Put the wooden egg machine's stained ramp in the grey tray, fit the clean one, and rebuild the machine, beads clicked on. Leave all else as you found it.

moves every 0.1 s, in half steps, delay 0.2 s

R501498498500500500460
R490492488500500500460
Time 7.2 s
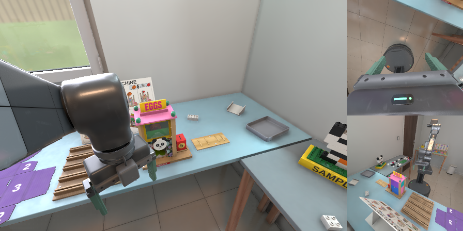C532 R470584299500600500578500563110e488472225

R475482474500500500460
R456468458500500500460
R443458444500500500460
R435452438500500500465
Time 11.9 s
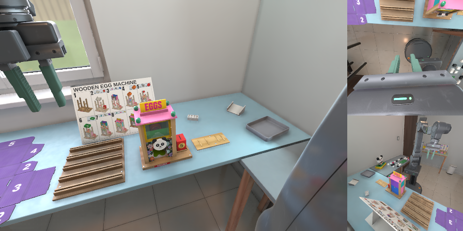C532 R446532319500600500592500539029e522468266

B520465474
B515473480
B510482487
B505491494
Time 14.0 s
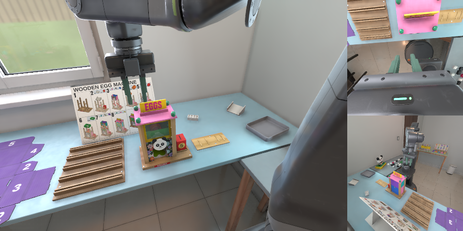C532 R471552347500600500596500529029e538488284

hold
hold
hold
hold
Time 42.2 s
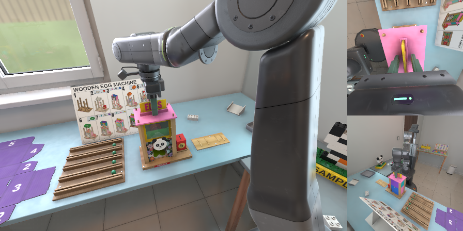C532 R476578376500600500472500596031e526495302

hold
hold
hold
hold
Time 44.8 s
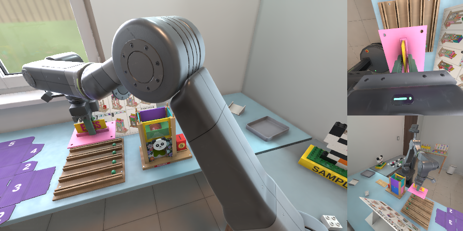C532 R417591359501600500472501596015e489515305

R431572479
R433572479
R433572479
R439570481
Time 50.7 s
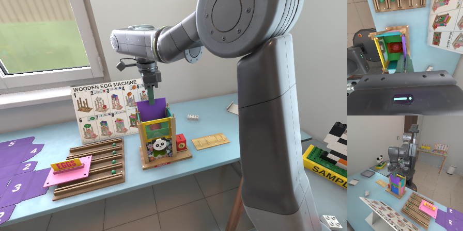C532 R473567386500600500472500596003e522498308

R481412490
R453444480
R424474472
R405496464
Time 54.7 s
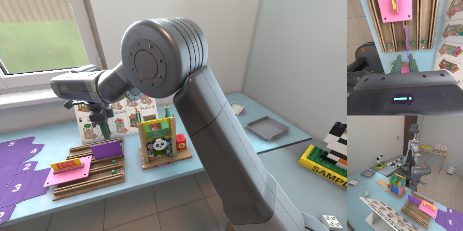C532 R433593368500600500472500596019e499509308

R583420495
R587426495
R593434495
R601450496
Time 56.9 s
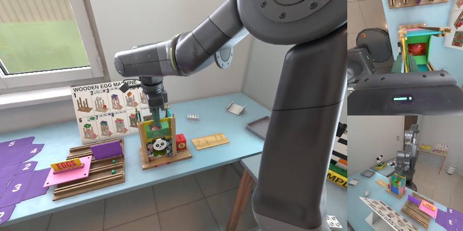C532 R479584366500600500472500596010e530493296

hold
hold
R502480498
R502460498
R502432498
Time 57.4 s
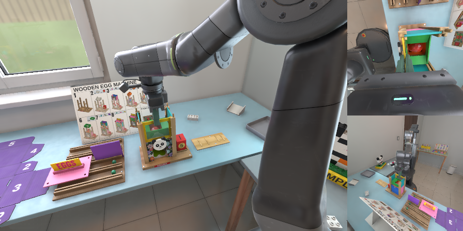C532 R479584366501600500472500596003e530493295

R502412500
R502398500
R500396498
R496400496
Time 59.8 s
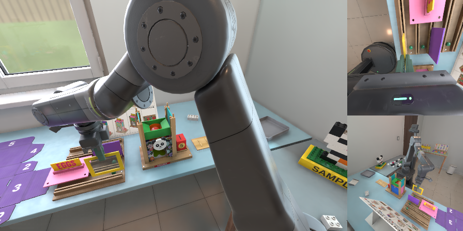C532 R431607342501600500472500596003e499506296

hold
hold
hold
hold
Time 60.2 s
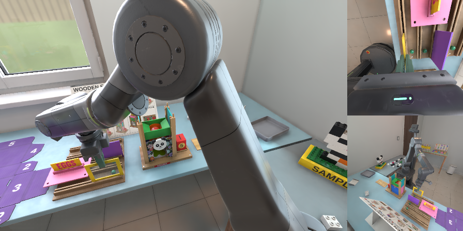C532 R430610342500600500472500596003e498506297

R502510500
R502520500500500500516
R502516498
R502506498
hold
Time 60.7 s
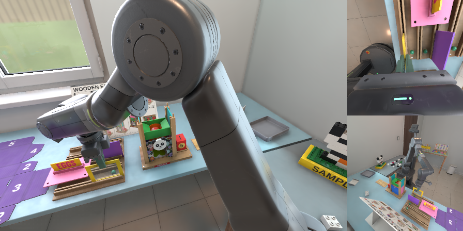C532 R430613342501600500472500596003e496507297

hold
hold
R504474500
R510448503
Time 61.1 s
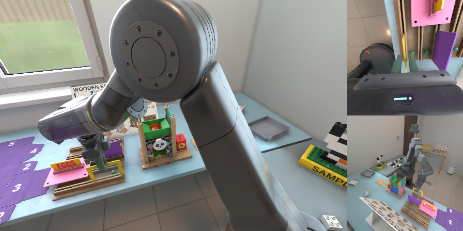C532 R430613342501600500472500596019e496507297

R523428510
R539418519
R552414526
R560418529
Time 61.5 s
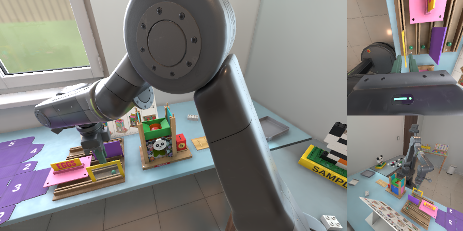C532 R435600344500600500472500596019e504503296

R562420529
R562422531
R564422531
R566426533
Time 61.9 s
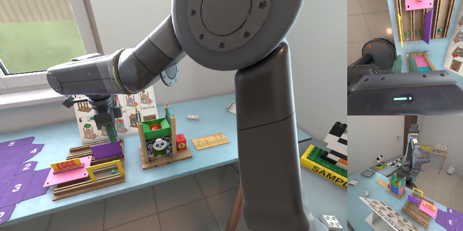C532 R448582351500600500472500596019e516497294

R573438538
R581452541
R587468543
R587486543
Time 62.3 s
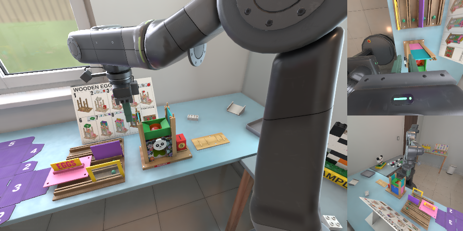C532 R465568360500600500472500596019e526494293

R571516536
R550546526
R525574512
R510590503
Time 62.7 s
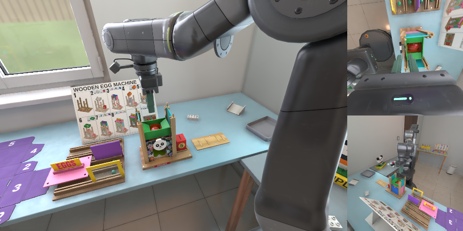C532 R479574367500600500472500596019e531493294

R502588500
R500574500
R500554498
R502536498
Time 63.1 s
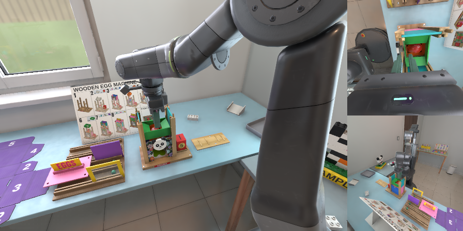C532 R479590367501600500472500596019e528494298

R502518498
hold
hold
R502498498500500500481
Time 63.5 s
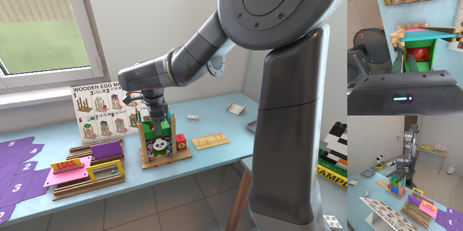C532 R479595367501600500472500596019e526495300

hold
hold
hold
hold
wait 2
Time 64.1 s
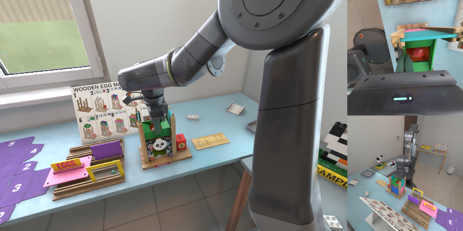C532 R479595367501600500472500596002e526495299

hold
R502480500
R502456500
R502424498
R500402498
R500390498
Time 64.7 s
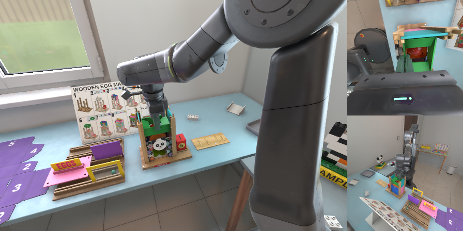C532 R479586367501600500472500596002e529494297

R498392500
R486404501
R466424503
R433456507
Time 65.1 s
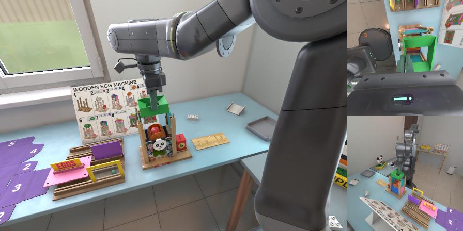C532 R477562368500600500472500596002e532492294

R405486511
R393512514
R395526514
R405546511
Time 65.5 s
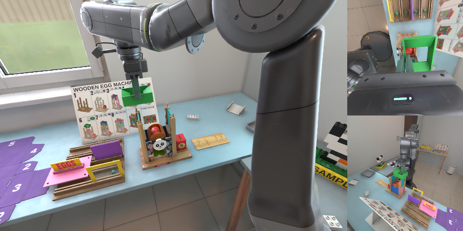C532 R456560370501600500472501596002e520497300

R415564509
R425578508
R433586507
R437588507
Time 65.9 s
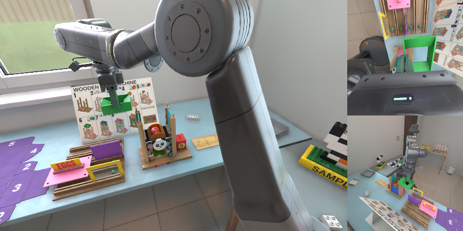C532 R438575372501600500472501596002e505506307

R437588507
R437590507
R437590507
R437588507
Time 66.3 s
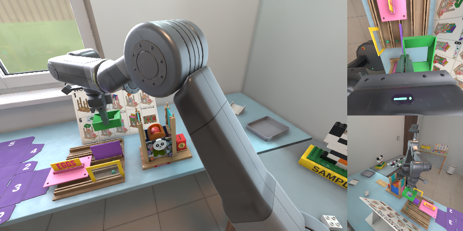C532 R424595374501600500472501596002e492516313

R439586505
R445584506
R456578504
R474562502
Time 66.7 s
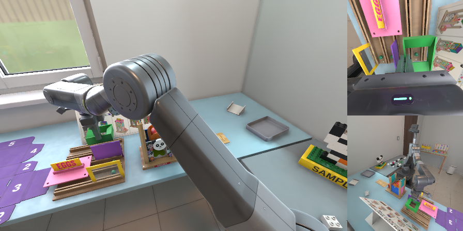C532 R412612375501600500472501596002e480529317

R490544501502500502516
R498520500
hold
R502500498
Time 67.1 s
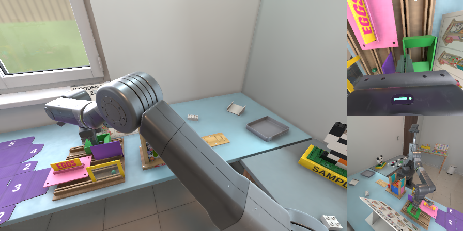C532 R408622376500600500472500596008e475535319

hold
hold
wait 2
R502472500
R502446500
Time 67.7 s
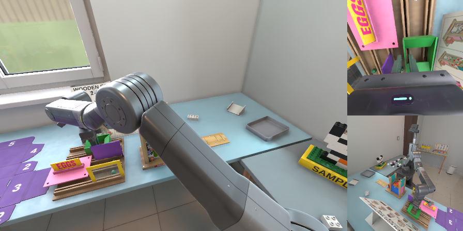C532 R408622376500600500472500596018e475535318

R504418498
R506402498
R526400498
R550410498500500500540
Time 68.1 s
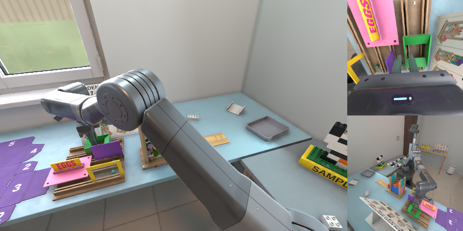C532 R408607376500600500472500596018e478531317

R572424500500500500540
R584436499500500500540
R592442499498500500540
R593442497498500500540
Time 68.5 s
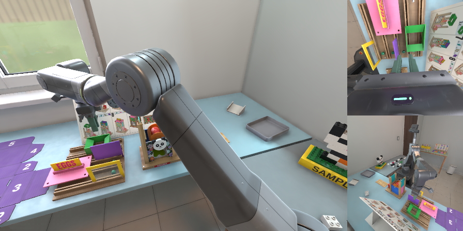C532 R420592376500600501472499596026e490518314

R592444499500500500522
R590444499
R592444499
R594448497
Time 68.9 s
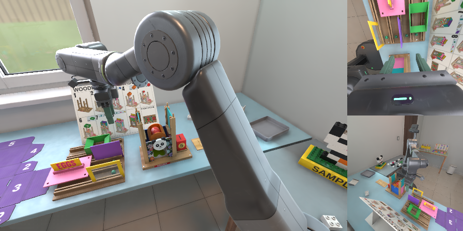C532 R439580376499600500472500596079e505506309

R600456498500500498500
R602466500
R596484500
R586504499
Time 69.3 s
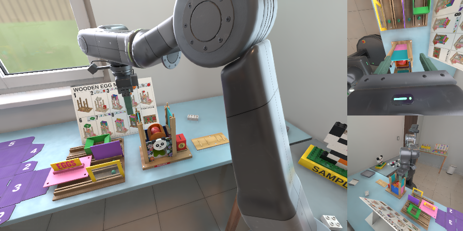C532 R462569376500600500472500596080e519498304

R562536497
R536566499
R514590499
R506598500
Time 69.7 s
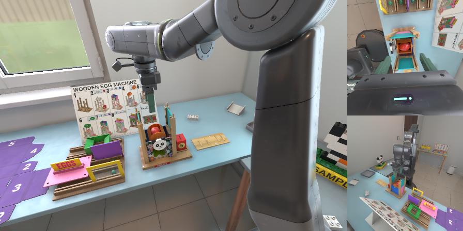C532 R475574376500600500472500596080e526495301

R502592498
R500578498
R500556498
R502536500
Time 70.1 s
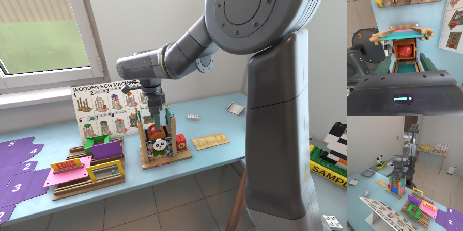C532 R476594376500600500472500596080e522498306

R502518498
hold
hold
R502496500500500500460
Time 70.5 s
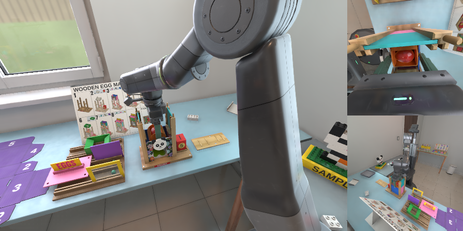C532 R476601376500600500472500596080e520499307

R502498500500500500460
R502498498500500500460
hold
hold
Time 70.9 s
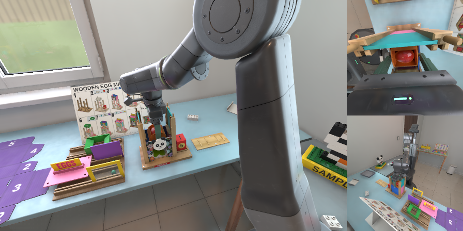C532 R476601376500600500472500596080e520499307

R502500500500500500460
R502500500500500500490
R502500498500500500490
R502500498500500500490
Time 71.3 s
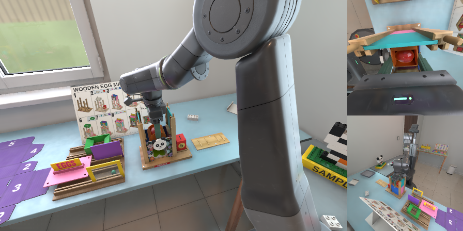C532 R476601376500600500472500596065e520499307

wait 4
R500480498
R500456498
R502424500
R502400498
R502386498
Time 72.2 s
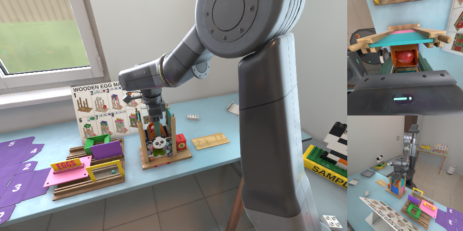C532 R476593376501600500472500596065e523497305

R502386498
R502386498
R506390500
R524410506
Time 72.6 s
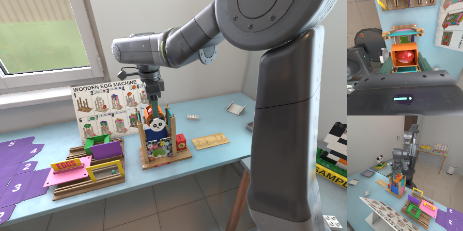C532 R476568376500600500472500596065e527495300

R545436514
R573472522
R594506528
R598540528
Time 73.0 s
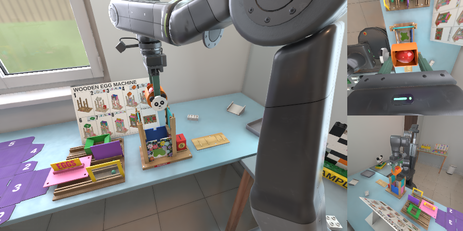C532 R483554378500600500472500596065e532494299

R586562525
R571580522
R561592517
R555598514
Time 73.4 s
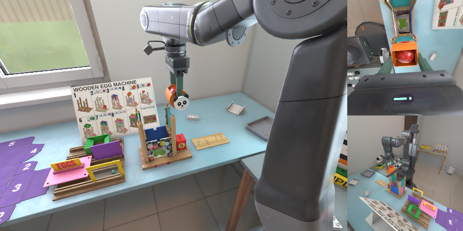C532 R504567385500600500472500596065e537493300

R553596514
R553596514
R553596514
R553596516
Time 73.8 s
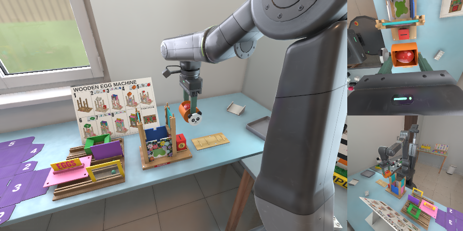C532 R514586388500600500472500596065e537494306

R553594516
R549592514
R541584509
R528566506
